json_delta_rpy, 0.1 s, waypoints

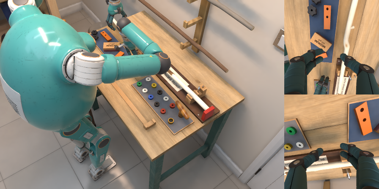R 420 -31 833, 18 -5 -98, 27 96 0, 43, tips 0 -31 146, 12 30 146, -12 30 146. L 473 165 907, 1 0 -100, 99 -13 1, 44, tips 0 31 146, 12 -30 147, -12 -30 147. Base. Camera -255 -813 1849, 41 44 -80, 72 -69 0

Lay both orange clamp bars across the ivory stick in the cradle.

{"right": {"position": {"x": -5.8, "y": 53.6, "z": -3.3}, "rotation": {"roll": 0.4, "pitch": 6.9, "yaw": 17.2}, "thumb": {"thumb_x": 0.0, "thumb_y": -0.7, "thumb_z": -0.1}, "index": {"index_x": 0.0, "index_y": -0.2, "index_z": -0.1}, "middle": {"middle_x": 0.0, "middle_y": 0.1, "middle_z": -0.1}}, "left": {"position": {"x": -9.1, "y": 48.7, "z": -12.6}, "rotation": {"roll": 0.3, "pitch": -1.1, "yaw": -0.1}, "thumb": {"thumb_x": 0.0, "thumb_y": 0.1, "thumb_z": 0.0}, "index": {"index_x": 0.0, "index_y": -0.1, "index_z": -0.1}, "middle": {"middle_x": 0.0, "middle_y": -0.1, "middle_z": -0.1}}, "base": {"forward": -0.4, "left": 0.0, "turn_left": 0.0}}
